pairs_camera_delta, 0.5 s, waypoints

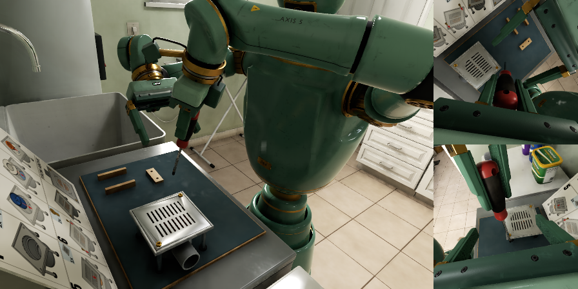R -96 -26 582, 41 88 -24, -80 22 -56, 110. L -61 -36 535, -28 68 68, 31 -60 73, 33. Base. Camera 499, 8 -87 -48

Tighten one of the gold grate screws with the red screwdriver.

R: position x=-54 y=+32 z=+26 rotation rx=-0.9 ry=+0.3 rz=-0.7 | L: position x=-10 y=-10 z=+2 rotation rx=-3.1 ry=-24.3 rz=-29.7 grip=-10 | base forward=+0 left=+0 turn_left=+0.0
